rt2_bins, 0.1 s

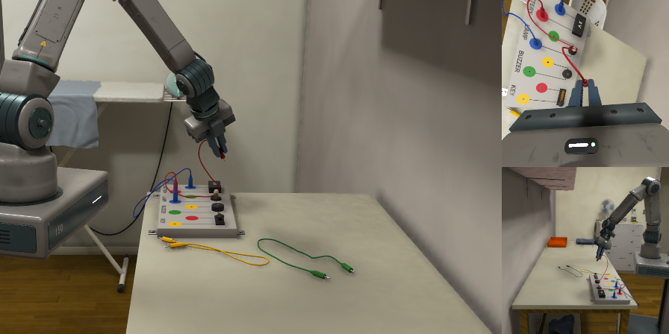R 417 323 191, 17 50 -85, 72 52 45, 10. Camera 747 -1270 605, -15 95 -27, 99 17 4

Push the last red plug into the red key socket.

0 122 120 122 132 140 122 255
